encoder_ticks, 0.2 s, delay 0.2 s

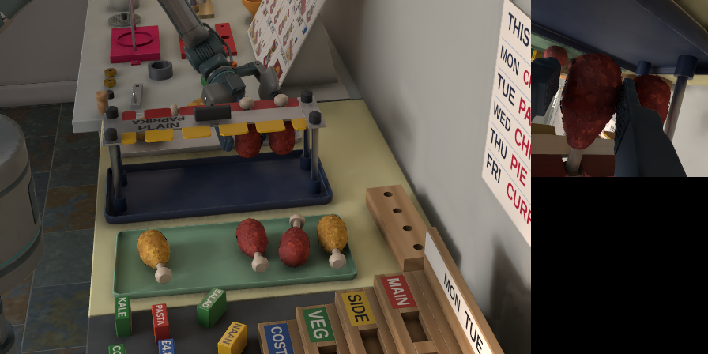R joints -12 57 95 -74 68 150, 625 -99 82, 13 -89 -44, 99 15 -1, 58. Torso joints 266. Camera 77 -1534 912, 31 80 -52, 93 -38 -2
1910,2701,3130,1205,2827,3756,58,266

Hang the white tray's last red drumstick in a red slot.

1882,2702,3120,1235,2837,3743,61,266
